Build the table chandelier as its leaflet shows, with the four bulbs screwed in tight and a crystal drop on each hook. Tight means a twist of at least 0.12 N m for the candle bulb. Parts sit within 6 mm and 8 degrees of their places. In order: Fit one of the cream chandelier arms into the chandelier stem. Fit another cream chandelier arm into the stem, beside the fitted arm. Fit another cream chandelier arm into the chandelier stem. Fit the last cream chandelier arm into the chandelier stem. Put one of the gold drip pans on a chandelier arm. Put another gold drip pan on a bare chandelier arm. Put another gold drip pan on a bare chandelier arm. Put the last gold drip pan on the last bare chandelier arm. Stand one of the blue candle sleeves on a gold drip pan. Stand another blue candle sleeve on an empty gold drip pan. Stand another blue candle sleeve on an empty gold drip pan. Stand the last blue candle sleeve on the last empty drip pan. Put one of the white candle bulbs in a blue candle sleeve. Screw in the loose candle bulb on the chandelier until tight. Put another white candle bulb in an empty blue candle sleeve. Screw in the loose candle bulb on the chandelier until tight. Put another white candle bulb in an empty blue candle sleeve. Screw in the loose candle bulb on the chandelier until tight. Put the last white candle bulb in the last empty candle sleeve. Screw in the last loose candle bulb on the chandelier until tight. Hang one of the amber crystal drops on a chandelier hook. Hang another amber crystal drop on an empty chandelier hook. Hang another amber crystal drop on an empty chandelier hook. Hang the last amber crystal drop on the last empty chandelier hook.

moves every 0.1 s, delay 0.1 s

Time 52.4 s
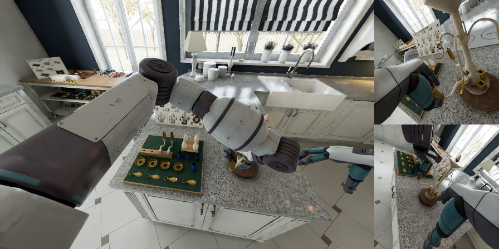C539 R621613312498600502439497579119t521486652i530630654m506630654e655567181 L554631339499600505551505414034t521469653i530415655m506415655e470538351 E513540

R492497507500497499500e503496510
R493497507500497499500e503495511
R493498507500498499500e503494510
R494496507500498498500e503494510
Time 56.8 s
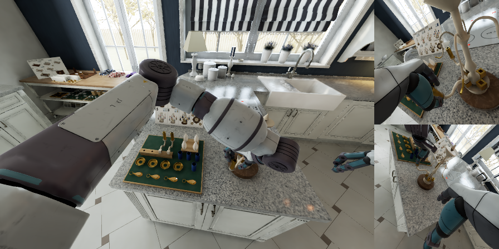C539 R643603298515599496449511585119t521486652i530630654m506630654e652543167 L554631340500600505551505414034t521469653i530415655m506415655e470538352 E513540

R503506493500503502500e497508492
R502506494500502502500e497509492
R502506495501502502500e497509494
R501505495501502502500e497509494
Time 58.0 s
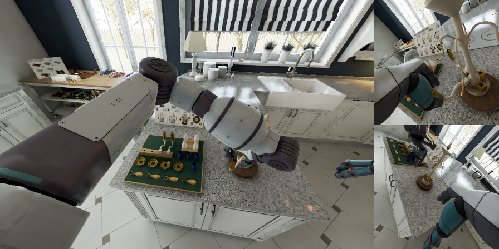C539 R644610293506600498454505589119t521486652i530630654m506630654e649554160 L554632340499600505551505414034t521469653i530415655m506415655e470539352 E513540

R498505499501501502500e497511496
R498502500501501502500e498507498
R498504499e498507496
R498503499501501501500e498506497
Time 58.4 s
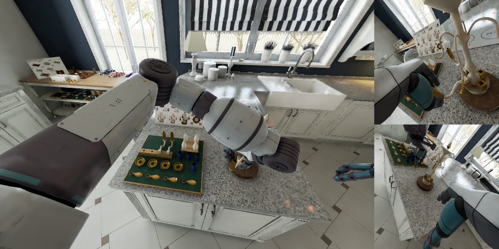C539 R642611292504600499455503589119t521486652i530630654m506630654e648556158 L554631339500600505551505414034t521469653i530415655m506415655e470538351 E513540

R498505499501501502500e498506497
R499502500e499505500
R499503500500500501500e499506499
R498503500500500501500e499505500 Le500498498
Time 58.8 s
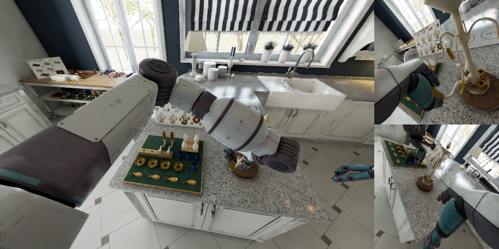C539 R642613292502600500456501590119t521486652i530630654m506630654e647558157 L554631339500600505551505414034t521469653i530415655m506415655e470538351 E513540

Re500503500
R499499501501500501500
hold
R499504500
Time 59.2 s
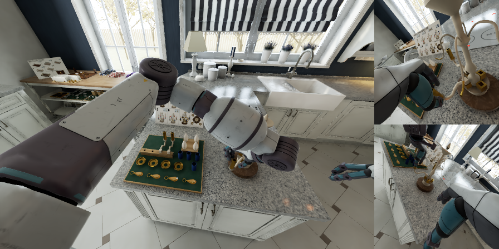C539 R641615293500600500456501590119t521486652i530630654m506630654e648560159 L554633340499600505551504414034t521469653i530415655m506415655e470539352 E513540

Re499505499
hold
hold
hold
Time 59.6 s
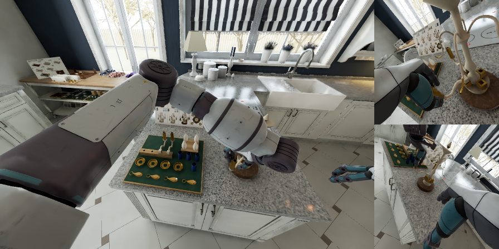C539 R641614292500600500456500590119t521486652i530630654m506630654e647561157 L554631339500600505551505414034t521469653i530415655m506415655e470539351 E513540

hold
R500501499
hold
R494499503t500503501i500497501m500496500 L500495500
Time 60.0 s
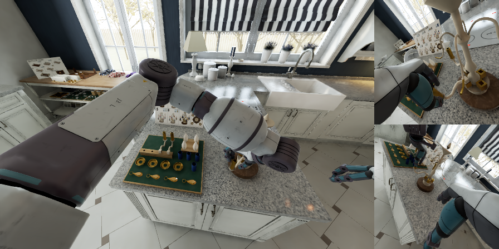C539 R641614292500600500456500590119t521486652i530630654m506630654e647561158 L554631339499600505551505414034t521469653i530415655m506415655e470538352 E513540

R485498508t500506501i500493501m500493500 L500485500
R472496515t500510501i500490501m500490500 L499477500
R461495520t500511501i500490500m500490500 L497477501e494483500
R451494525501497501500t500511500i500491500m500489500 L490481501500501500500
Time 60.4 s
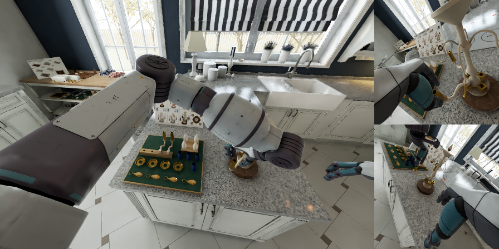C539 R631613297500600499456501590102t522497653i530619655m506620654e650557163 L553624339500600505551505414034t521469653i530415655m506415655e468534352 E513540

R444492529501491501500t500510500i500490500m500489500 L479485502500502500500
R440492532500485502500t500510500i500490500m500489500 L465488502499504500500
R439491534500479503500t500510500i500490500m500489500 L452487505499506500500e449480504
R439492533500475504500t500511500i500490500m500489500 L441486506498507500500e438471501
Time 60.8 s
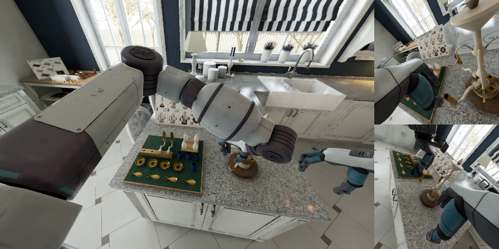C539 R605609312498600499436499577073t522511654i530605655m506604654e657549182 L538618341500600505545504411034t521469653i530415655m506415655e454528354 E513540

R439491533501472503500t500510500i500489500m500489500 L435485506497509500500e427471497
R439493532501471502500t500509500i500489500m500489500e505469581 L432487505495510500500e416479494
R439492534501471500500t500509500i500489500m500489500e498468586 L431487506494511500500e409485488
R441492534501472498500t500509500m500490500e492471586 L431489508493511500500e405490480
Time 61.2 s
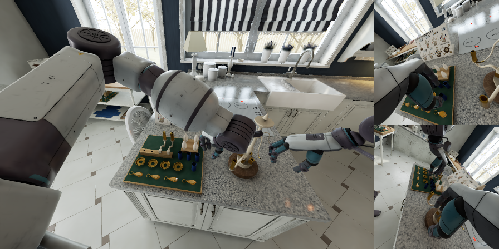C539 R581606326497600499411498546048t522522654i530591655m506590655e660536214 L511612343500600498531498405034t521469653i530415655m506415655e422519352 E513540

R442493533501475498500t500509500i500494500m500495500e485476583 L434491508493512500500e405494473
R444494532501479498500t500500499m500499500e481480578 L436493508493512500500e407500465
R445494531501484499500t500507498i500491498m500496499e477484572 L437496508493512499500e408505458
R446495531500488500500t500501500i500498500m500498500e474487566 L438498510494512498500e410510450
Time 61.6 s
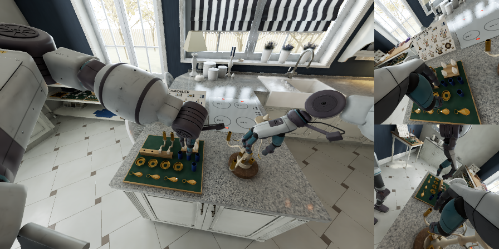C539 R561604337500600500402500522038t522527653i530585655m506587654e654528247 L488610347500600490517490402034t521469653i530415655m506415655e384518339 E513540

R447496532500494500500t500503500e472489561 L437503510495513498500e416517444
R447496533t500503500i500499500m500499500e470489555 L438504511497513498500e421522439
R447498533t500499500i500501500m500501500e468490552 L437508510499513498500e428528434
R447498533t500500501e465491550 L438509509501513498500e434531429
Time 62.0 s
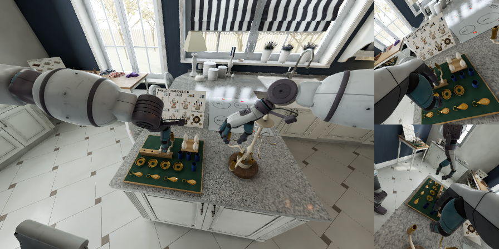C539 R537603353500600499401501516033t522530653i530584654m506585654e642523271 L460612352500599485496485401034t521469653i530415655m506415655e351526316 E513540

R448498533m500501500e463493548 L438511507503512498500e442534425
R449501533t500501500e462496546 L440512505504512498500
R450503534e461499544 L440511504505512498500
R450505535e458502542 L439509504505512498500
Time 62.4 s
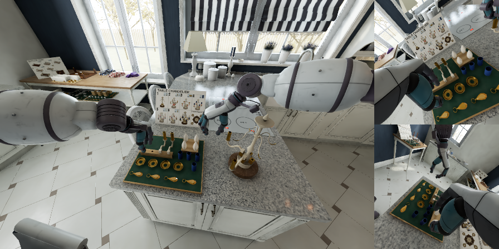C539 R517603367501600499401501516034t522531653i530585655m506585654e626521291 L436616355500600491478491403034t521469653i530415655m506415655e329541286 E513540

R450506536e455504540 L436509502505511499500
R448510538e452507540 L433510501506511499500
R447516539e449513539 L432510500505511499500
R448522540e447519537 L430510500504511500500
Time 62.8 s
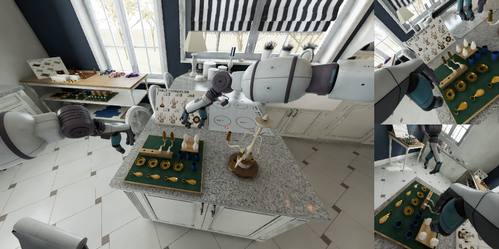C539 R495608382500600499401501516034t522531653i530585655m506585654e607525309 L409620357501600497463498407034t521469653i530415655m506415655e320556254 E513540

R451524541e446521532 L433507502503510500500
R455532540e446528530 L438508501502508500500
R459538537e449533526 L446506501501507500500e501504471
R467541532e455534519 L458504500500505501500e501500481
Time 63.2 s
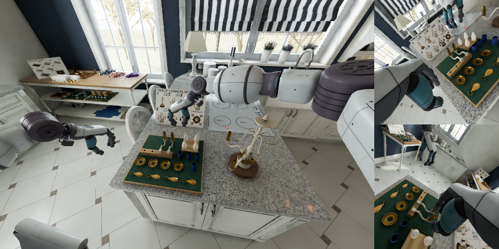C539 R479619397500600499401501516034t522531653i530585655m506585654e585536322 L387623357501600500454500411034t521469653i530415655m506415655e320562235 E513540

R476540525e464531513 L471502500500503501500
R487535516e477525507 L485500500
R495529508e488519504
R500515503
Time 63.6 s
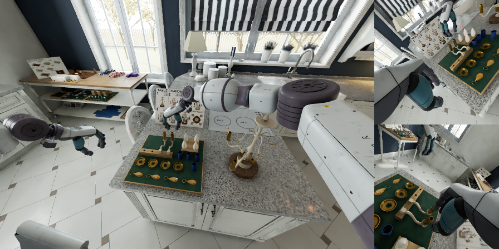C539 R471633404500600499401500516034t522531653i530585655m506585654e574547326 L379624357500600500451500413034t521469653i530415655m506415655e320562231 E513540

R502505501
hold
hold
hold
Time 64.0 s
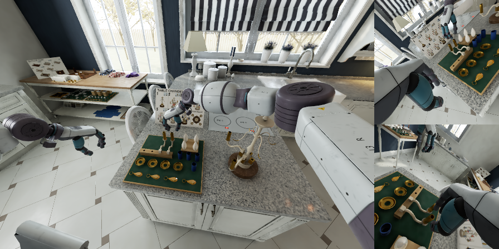C539 R471634404500600500401500517034t522531653i530585655m506585654e573547326 L379624358500600500452500413034t521469653i530415655m506415655e319562232 E513540

hold
hold
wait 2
R497508499
R494517498
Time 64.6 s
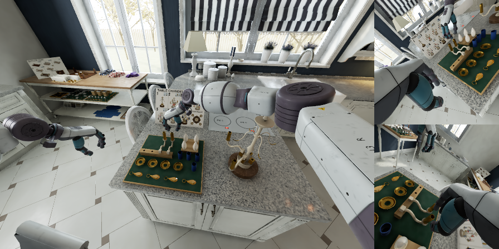C539 R471635404500600500401500517034t522531653i530585655m506585654e573548326 L379623358500600500452500413034t521469653i530415655m506415655e319562232 E513540

R494523498
R497522500
R500521500e496511500
R500520499e496510500
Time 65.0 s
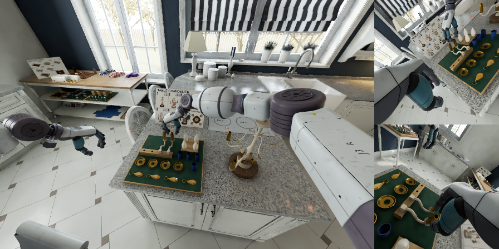C539 R470643404500600500401500517034t522531653i530585655m506585654e571554326 L379624357500600500452500413034t521469653i530415655m506415655e320562231 E513540

R500512499
hold
hold
hold
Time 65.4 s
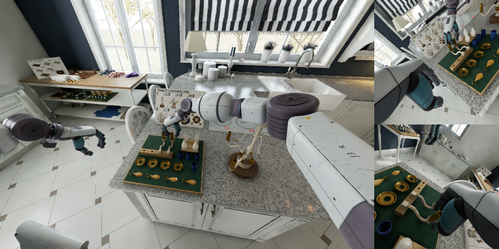C539 R470647403500600500401500517033t522531653i530585655m506585654e570555326 L379624358500600500452500413034t521469653i530415655m506415655e319562232 E513540

hold
Rt500503500i500497500m500497500
Rt500506500i500493500m500494500
Rt500509500i500490500m500491500
Rt500510500i500490500m500489500
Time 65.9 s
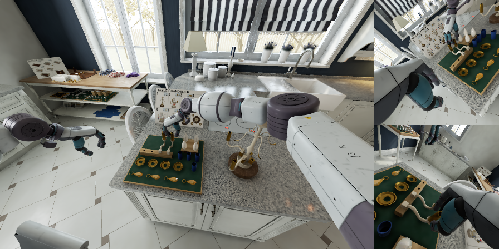C539 R470647403500600500401500517025t522535653i530580655m506581654e570555326 L379624357500600500452500413034t521469653i530415655m506415655e319562232 E513540

Rt500505500i500495500m500495500
Rt500503500m500496500
Rt500507498i500494498m500498499
Rt501517494i500487495m500495497
Rt502525491i500483493m501492496
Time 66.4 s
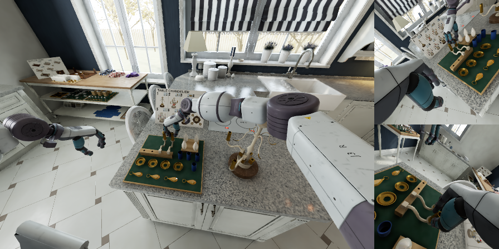C539 R470647403500600500401500517012t522541653i530573655m506574655e570555326 L379624358500600500452500413034t521469653i530415655m506415655e320562232 E513540

Rt502520493i499486495m501493497
R501499501499501500500t502516495i499489497
R501497501497500501500
R500495501497500501500t502517494i499488496
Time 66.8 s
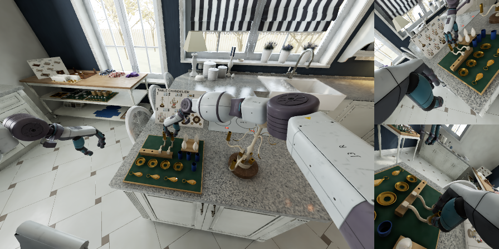C539 R470647403500600499402500517010t522543653i530572654m506574654e570556326 L379624358500600500452500413034t521469653i530415655m506415655e320562232 E513540

R500494500497500500500t502520493i499486495m500492497
R500490500t502518494i499488495m500493497
R500485500499500500500i499487495
R500480500t502520493i499486495m501493497
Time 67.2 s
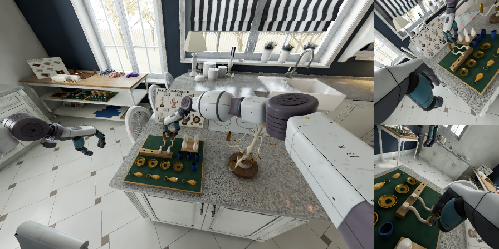C539 R470644403500600496401500517009t522543653i530572654m506574654e570554326 L379624357500600500452500413034t521469653i530415655m506415655e319562231 E513540

R500479500t501514496i499490497m501495498e503485500
R500483500t502515495i499490496m501494498
Rt502517494i499488495
Rt502519494i499487495m500493497
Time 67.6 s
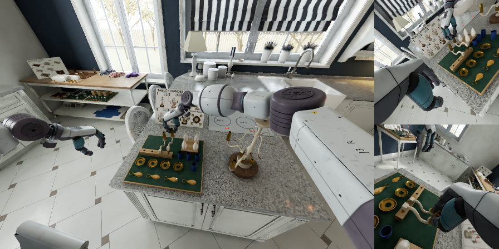C539 R470636403499600496401500517010t522542653i530572654m506574654e571550327 L379624358500600500452500413034t521469653i530415655m506415655e319562232 E513540

R500500500t502519493
Rt502520493m500492497
hold
hold
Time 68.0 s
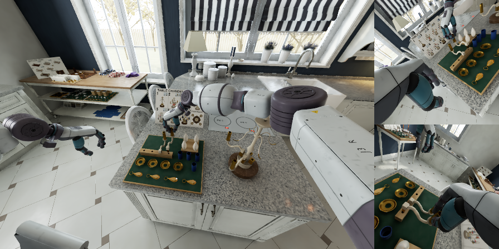C539 R470636403499600496401500517009t522543652i530572654m505573654e571550326 L379624357500600500452500413034t521469653i530415655m506415655e319562231 E513540

R506491500 L500500500
R514482501
R525470502e521481494
R533464502t502518494m501493497e525479492
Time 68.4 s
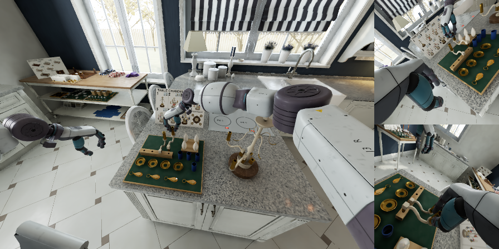C539 R475630403499600496401500517009t522543652i530572654m505573654e576546325 L379624358500600500452500413034t521469653i530415655m506415655e320562231 E513540

R542456505e530476490
R547453506e532478488
R551454509e531479488
R553454513e527481488
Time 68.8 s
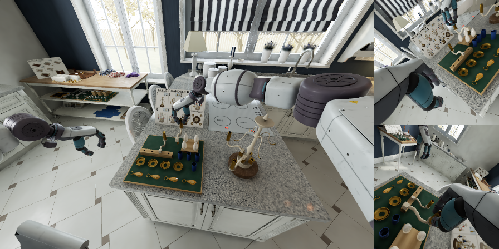C539 R490615405499600496402500517009t522543653i530572654m505573654e589537320 L379624358500600500452500413034t521469653i530415655m506415655e319562232 E513540

R555459517e521485490
R557464520e515490492
R558474524e510496495
R560485525e506502497
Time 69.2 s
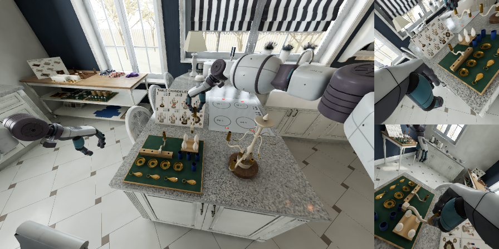C539 R513599412499600496401500517009t522543653i530572654m505573654e596533316 L379624358500600500452500413034t521469653i530415655m506415655e319562232 E513540

R561498522e506508498
R562504515e511508495
R565513504499502499500e521509489
R567517495497506499500e529508484
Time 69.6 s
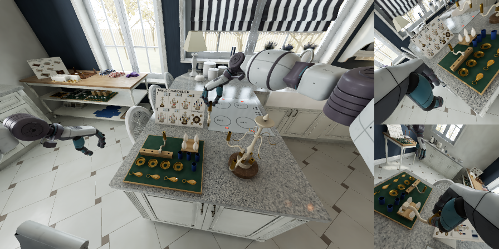C539 R538598418499600496401499517009t522543653i530572654m505573654e601536314 L379624358500600500452500413034t521469653i530415655m506415655e320562231 E513540

R566517487489513497500e525504485
R563518482481520495500e518502489
R559519478478526493500e519497487
R557517477482528492500e528491479
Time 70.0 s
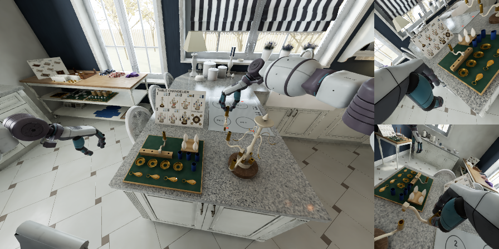C539 R567606410500597475409511541009t522543653i530572654m505573654e611537308 L379623357500600500452500413034t521469653i530415655m506415655e319562232 E513540

R550512476496526494500e546481461
R543510474511522496500e561480444
R539508471519519498500e565483432
R544510467520518499500e560490428
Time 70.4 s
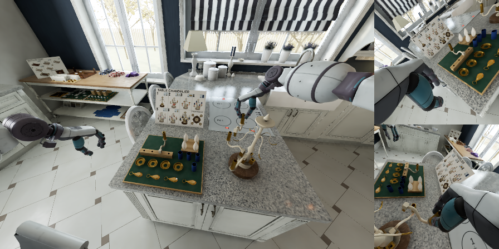C539 R585611400498598481429512569009t522543653i530572654m505573654e631530288 L379623358500600500452500413034t521469653i530415655m506415655e319562231 E513540

R550514464517518500500e553496426
R551514465511513501500e541504437
R546514468e528509454
R536513474
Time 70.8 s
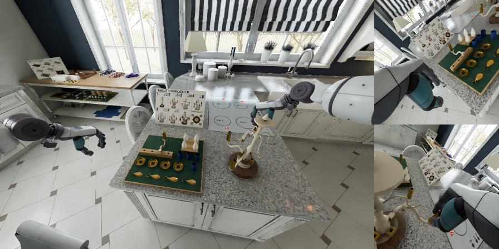C539 R603616389497600498442500582009t522543653i530572654m505573654e648531263 L379624358500600500452500413034t521469653i530415655m506415655e319562232 E513540

R525510480
R513504489
R505501496
hold
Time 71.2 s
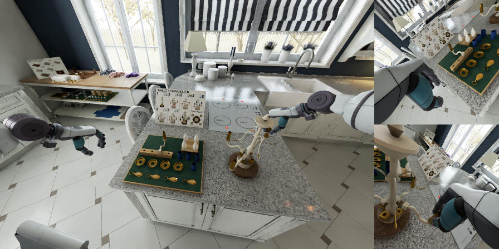C539 R612620381496600498442500582009t522543653i530572654m505573654e651533256 L379623358500600500452500413034t521469653i530415655m506415655e319562232 E513540

hold
hold
hold
R500499499
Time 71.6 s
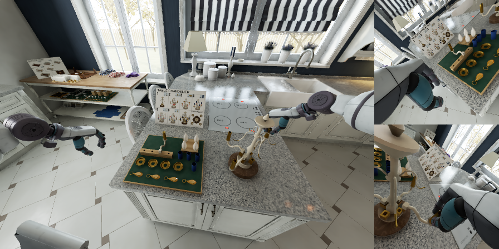C539 R612620381496600497442500581009t522543653i530572654m505573654e651533256 L379624358500600500452500413034t521469653i530415655m506415655e319562232 E513540

hold
hold
hold
R496503498500499500500
R493506496501498500500
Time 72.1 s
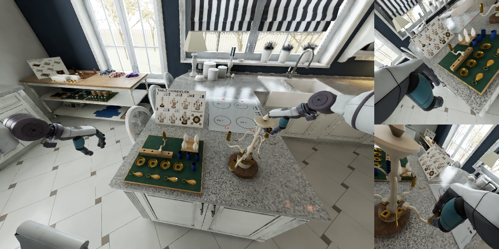C539 R612620381496600497442500581009t522543653i530572654m505573654e651533256 L379624358500600500452500413034t521469653i530415655m506415655e319562232 E513540

R491507494502498501500
R491506494502498501500
R494505496501498501500
R498505498
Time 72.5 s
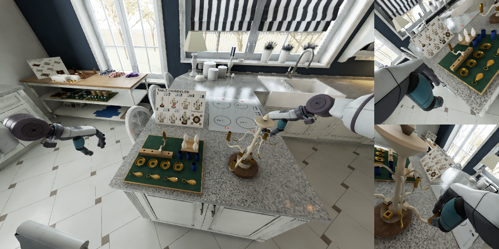C539 R608622379496600500440498580009t522543653i530572654m505573654e652535255 L379624358500600500452500413034t521469653i530415655m506415655e319562232 E513540

R500504500
R500504500
R500504500
R500505500
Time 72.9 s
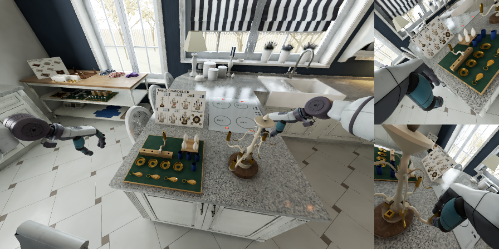C539 R608625379496600500439498579009t522543653i530572654m505573654e652536255 L379624358500600500452500413034t521469653i530415655m506415655e319562232 E513540

R500505500
R500505500
hold
hold
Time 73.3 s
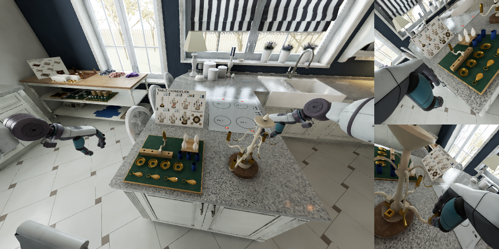C539 R608627379496600499439498579009t522543653i530572654m505573654e652537255 L379624358500600500452500413034t521469653i530415655m506415655e319562232 E513540

hold
hold
hold
R498502500501500499500e499495501
R497503500502500498500
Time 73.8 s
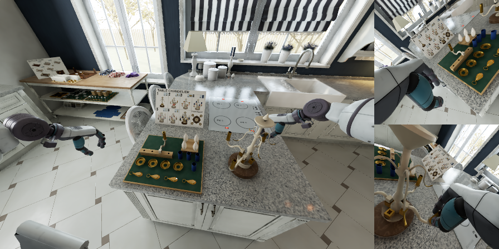C539 R608627379496600500439498579009t522543653i530572654m505573654e652537255 L379624358500600500452500413034t521469653i530415655m506415655e319562232 E513540

R496504499502500497500
R497505498502500496500
R498506499502500497500
R500505500502500498500
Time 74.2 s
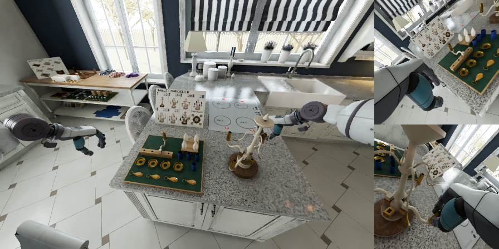C539 R607629379501600503439498579009t522543652i530572654m505573654e652535256 L379624358500600500452500413034t521469653i530415655m506415655e320562232 E513540

R500507499
R500507500
R500506500
R500505500
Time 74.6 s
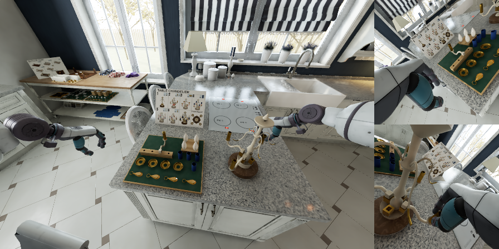C539 R607631379501600504439498579009t521543652i530572654m505573654e651536256 L379624358500600500452500413034t521469653i530415655m506415655e319562232 E513540

R499503499499500501500
R499503499
R499503499499500501500
Rt502518494m501492496
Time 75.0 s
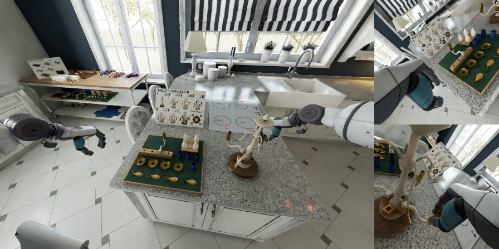C539 R607632379500600503439498579009t521543652i530572654m505573654e651537256 L379624358500600500452500413034t521469653i530415655m506415655e319562232 E513540

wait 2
Rt501509497i500494498m501496498
Rt501500500i500499500m500500501
Rt500499500i500501500m500501500
hold
Rt500500499i500502500m500500499
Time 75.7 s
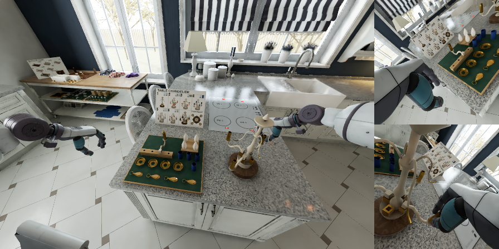C539 R607632379500600503439498579013t521541653i530572654m505576655e651537256 L379624358500600500452500413034t521469653i530415655m506415655e319562232 E513540

Rt500499500i500502500m500500499
Rt500496500i500506500m500505500
Rt500490500i500510500m500509499
Rt500490500i500510500m501510500
Rt500494500m501505500
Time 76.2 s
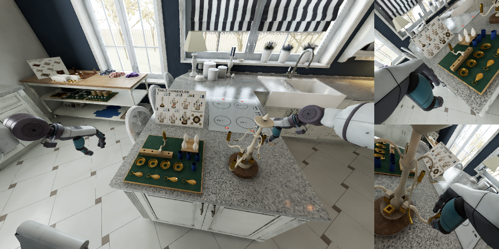C539 R607632379500600503439498579030t521532653i530582654m505584654e652537256 L379624358500600500452500413034t521469653i530415655m506415655e319562232 E513540

Rt500499501
hold
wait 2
R500490500
R500479500
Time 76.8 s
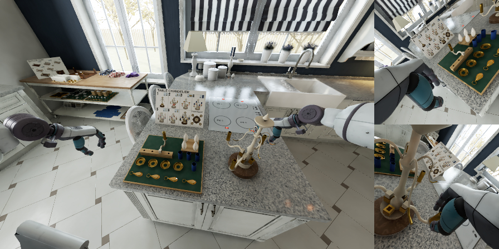C539 R607631378500600502439498579033t521531653i530585654m506585654e652537256 L379624358500600500452500413034t521469653i530415655m506415655e319562232 E513540

R499473501e500487498
R497477502
R490478507
R482477513
